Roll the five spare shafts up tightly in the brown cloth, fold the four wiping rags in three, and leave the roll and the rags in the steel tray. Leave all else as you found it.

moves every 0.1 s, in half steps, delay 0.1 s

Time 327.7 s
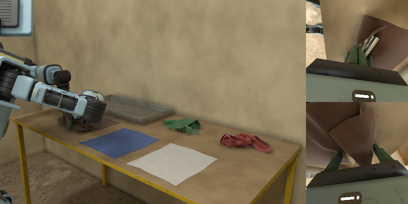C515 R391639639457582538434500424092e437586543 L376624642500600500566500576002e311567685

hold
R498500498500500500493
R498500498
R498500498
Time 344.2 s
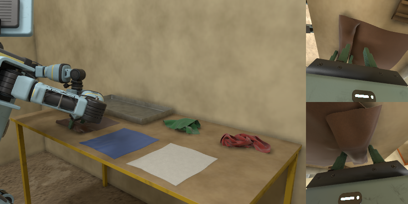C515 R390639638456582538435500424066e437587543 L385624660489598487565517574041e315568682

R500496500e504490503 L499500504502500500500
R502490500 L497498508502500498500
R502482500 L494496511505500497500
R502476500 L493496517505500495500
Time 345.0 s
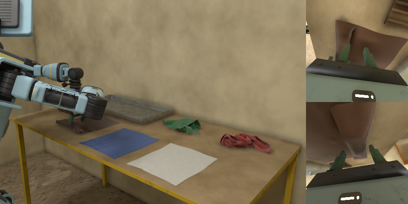C515 R392632638457582537435500424071e438583543 L383623665493599492565511575041e311567685

R516478512484500484500 L486498528505500497500
R522482513481500479489 L486500528505500497500
R524484516479500475500 L485500530507500495500
R524484516477500474492 L486500528507500495500
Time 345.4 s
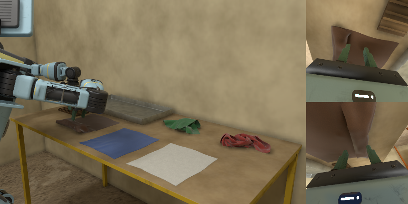C515 R395627640466590529435500424055e438577550 L380623670496600495565506576041e307566688

R522482515477500474500 L486500526505500497500e476492513
R518486513483500479500 L487502522503500496500e484494510
R515490508488500486500 L491500517502500498500e489496506
R510494503493500491500 L497500510502500498500
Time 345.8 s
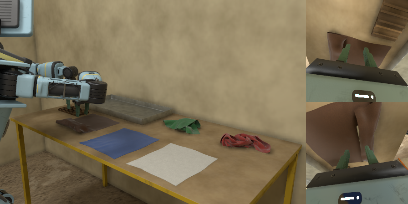C515 R399623643483597514435500424047e436570562 L377623676499600499565501576041e302565691

hold
R500500502500500500497
R500500500500500500500
R500500500
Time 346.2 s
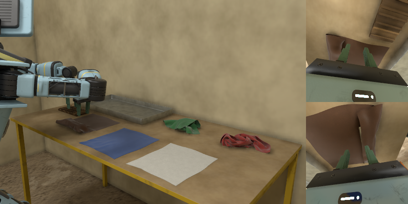C515 R400623643487598511435500424044e435569564 L377623677500600500565500576041e301565691

hold
hold
B502498500
B509491501
B517482503
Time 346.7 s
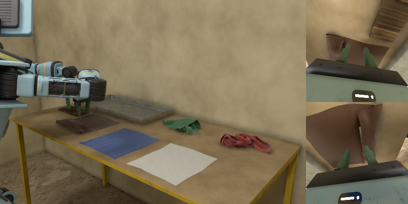C515 R401622643487599511435500424044e436569564 L377623677500600500565500576041e301565691

L506502501 B523476504
B523476503
B520480502
B512487502
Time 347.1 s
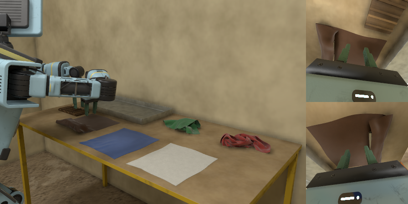C515 R413623645487598511435500424044e448569566 L389623678500600500565500576041e312565692

hold
hold
hold
hold
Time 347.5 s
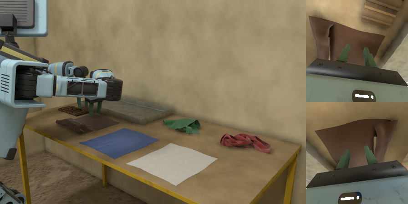C515 R417623645487598511436500423044e453569566 L393623679500600500564500576041e317565692

hold
hold
hold
hold
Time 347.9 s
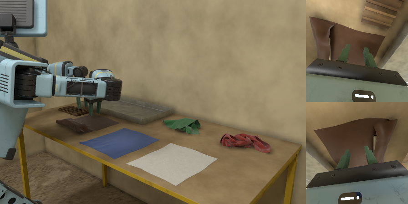C515 R416623645487598511436500423044e452569566 L392623679500600500564500576041e316565692

hold
R505502505 L504502503
R511504510498500498500 L507504507
R519506519497500495500 L512506514
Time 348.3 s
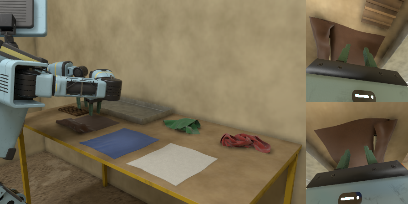C515 R417623645487598511436500423044e452569567 L393623679500600500564500576041e316565692

R528508528495500495500 L519508521
R537512536493502493500 L525512526
R543514541493502491500 L526514528500502500500
R544514543493500491500 L526514528
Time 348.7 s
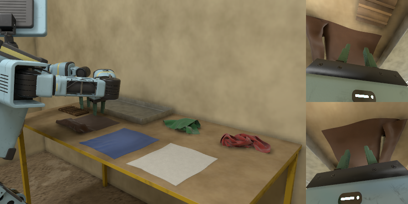C515 R422624651490599507435500424044e450569572 L396625683500600500565500576041e320566690

R542514543493500491500 L528514528
R541514540495502491500 L528514528
R539516536495502493500 L525516526
R532518529495500493500 L519518521
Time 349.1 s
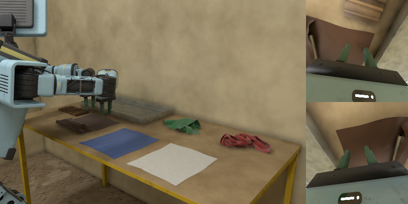C515 R431628660497600503435500424044e444569582 L402628689500600499565500576041e326568686

R523522522 L514520516
R512524512 L509524509
R505526505500502498500 L503526505
R502524502e495504505 L502524500
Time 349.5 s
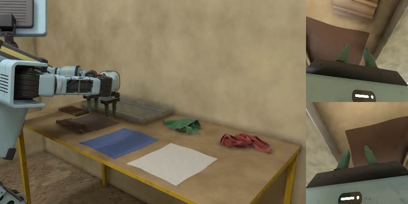C515 R437632665499600500435499424044e439570587 L406632693500600500565500576041e329570683

R500522502 L502520502
R500516500 L500516500
R500512500 L500510500
hold
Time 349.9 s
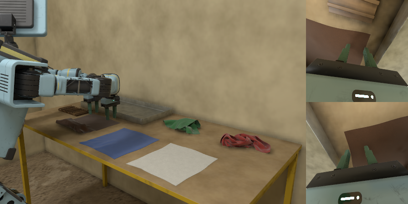C515 R437637665500600500434500425044e438572588 L406636693500600500565500576041e330572682

hold
L500500500
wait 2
R500502498 L500504500
R499506496 L500508500
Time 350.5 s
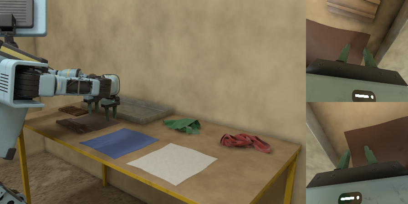C515 R437637665500600500434500425044e438572588 L406637693500600500565500576041e330572682

R497512495 L500510500
R495514495 L500512500
R496512497 L500512500
R498508498 L500510500
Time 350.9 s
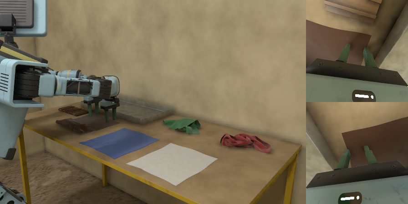C515 R436640664500600500434500425044e438573587 L406639693500600500565500576041e330573682

R498506500 L500508500
R500506500 L500508500
R500506500 L500506500
R500506500
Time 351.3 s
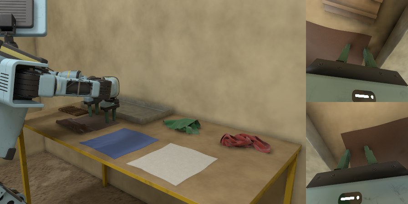C515 R436641664500600500434500425044e438574587 L406640693500600500565500576041e331574682

L500508500
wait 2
R500506500500498500497 L498508498500502502497
R498506500500498500490 L498508498500502502490
R498506498 L498508498500500500490
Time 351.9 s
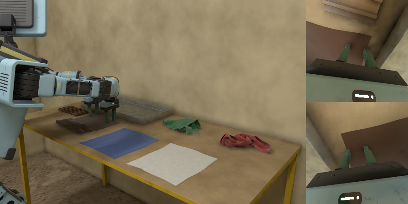C515 R436641664500600500435500424035e438574587 L406640693500600500566500575034e331574681

R497506495500500500497 L497508495500500500497
R497506495 L495508495e495496503
R497506495500502500494 L495508495498500502494
R497506495 L495508495
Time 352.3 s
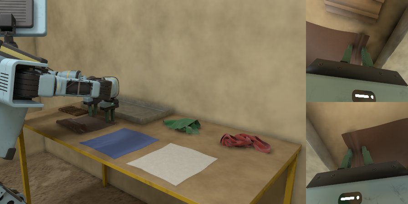C515 R435641663500600501435500424025e439574586 L405640692500600500566500575024e330573682

R497506495498500500496 L495508495500500500495
R497506495 L495508495
R497506495500500500495 L496508497498500500496
R497506493 L497508495
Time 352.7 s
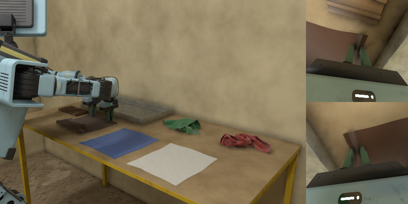C515 R434641663500600500435500424016e439574586 L405640691500600501566499575015e329573683

R497506493500500500495 L495508495500500502495
R497506495 L495508495
R497506495498500500497 L495508495500500502497
R497506493 L495508495
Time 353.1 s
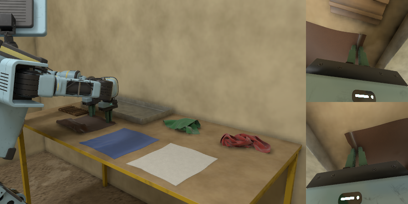C515 R434641662500600501435501424006e440574585 L404640691500600501566500575005e328574683

R497506493500500500497 L495508495498500500497
R497506493 L495508495
R497506495 L495508495
R497506495
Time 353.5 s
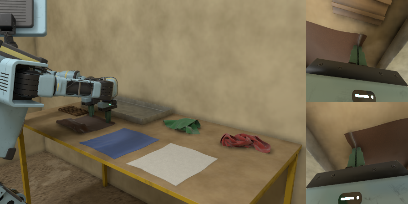C515 R433641661500600501435501424002e441574584 L403640690501600500566499575002e327574684

L496508497
hold
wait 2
R500502498 L498502498
R498494498 L496494497
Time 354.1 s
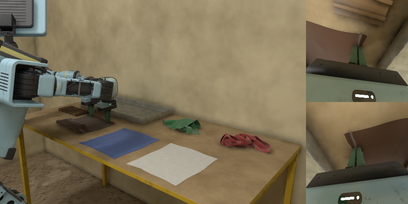C515 R433641661500600501434501424002e441574584 L403640689501600500566500575002e327574684

R499482496 L496482497
R497468495 L497468495
R495460493 L495458493
R493456493 L493454493
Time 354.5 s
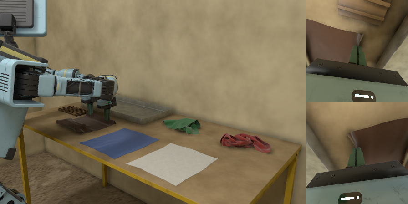C515 R432636660500600500435501424002e442573583 L402636688500600500566500575002e326572685

R492456489e514472490 L490452488
R490458486 L490452486e488472512
R486458484 L486456484e490474511
R484458484 L485456482e486476510
